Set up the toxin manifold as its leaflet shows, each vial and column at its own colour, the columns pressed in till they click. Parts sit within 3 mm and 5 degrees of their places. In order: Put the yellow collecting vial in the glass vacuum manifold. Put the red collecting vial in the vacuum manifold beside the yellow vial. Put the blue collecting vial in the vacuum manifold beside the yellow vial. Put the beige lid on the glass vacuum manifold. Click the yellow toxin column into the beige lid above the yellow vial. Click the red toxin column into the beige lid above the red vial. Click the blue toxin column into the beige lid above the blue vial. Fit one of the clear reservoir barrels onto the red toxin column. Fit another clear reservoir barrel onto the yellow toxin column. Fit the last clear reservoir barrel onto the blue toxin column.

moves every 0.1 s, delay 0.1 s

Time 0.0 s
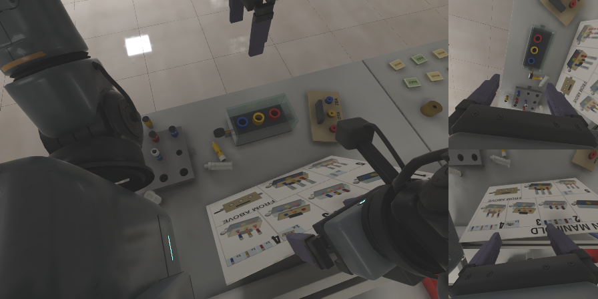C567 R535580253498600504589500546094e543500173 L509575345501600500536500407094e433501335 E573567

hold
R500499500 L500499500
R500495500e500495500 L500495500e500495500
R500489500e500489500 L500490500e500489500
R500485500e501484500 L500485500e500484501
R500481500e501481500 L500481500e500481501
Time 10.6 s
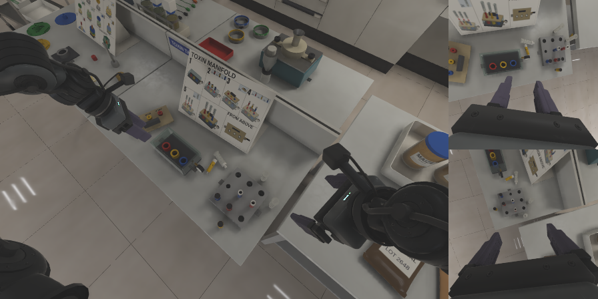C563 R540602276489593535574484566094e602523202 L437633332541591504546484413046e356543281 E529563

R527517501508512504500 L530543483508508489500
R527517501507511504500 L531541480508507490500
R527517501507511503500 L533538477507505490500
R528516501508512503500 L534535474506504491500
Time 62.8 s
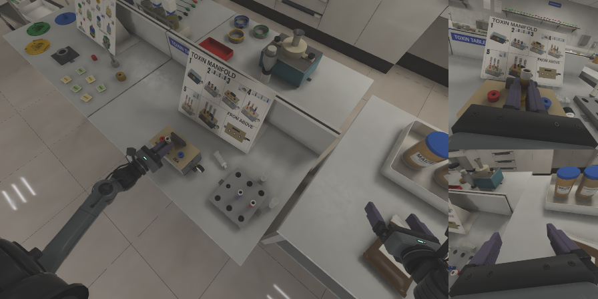C563 R606642278524558578596500470094e615571156 L441679352566507575575500433015e381640232 E529563

hold
hold
L500501500
hold
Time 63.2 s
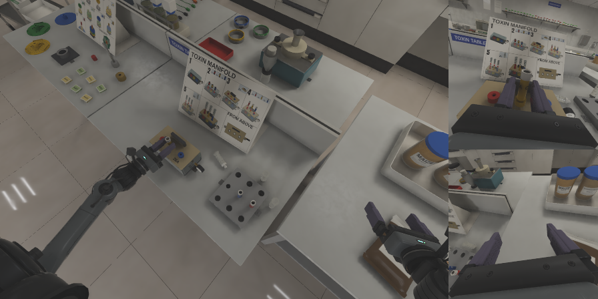C563 R606642278524558578596500470094e615571156 L441679352566506575575500433032e381640232 E529563

hold
hold
L494497493
L488492486
L483490480
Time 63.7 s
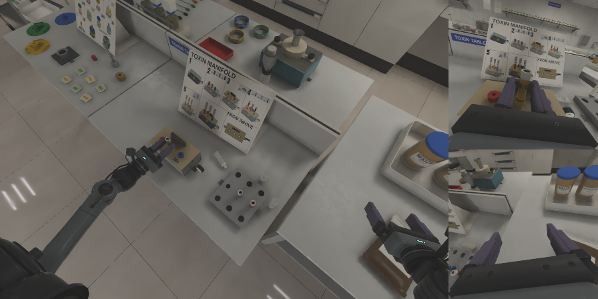C563 R606641278524558578596500470094e615571156 L440679351566506575575500433032e381640231 E529563

L485489478500500500510
L498493478499501501500
L514498479498503503500e499495486
L530502478496504505500e502498489
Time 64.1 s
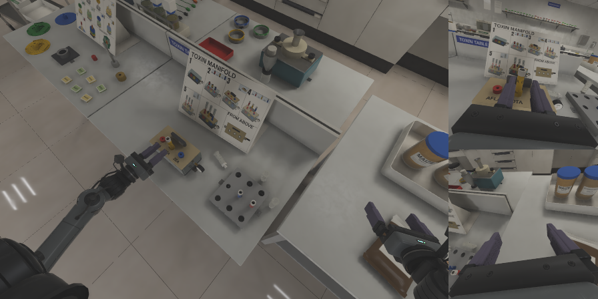C563 R605642278524558578596500470094e615571156 L435675342567508574574500433033e376635222 E529563

L541506475495505507500e503499491
L546507472495506507500e504501493
L547506471494506507500e505502494
L547506471494506508500e507504496
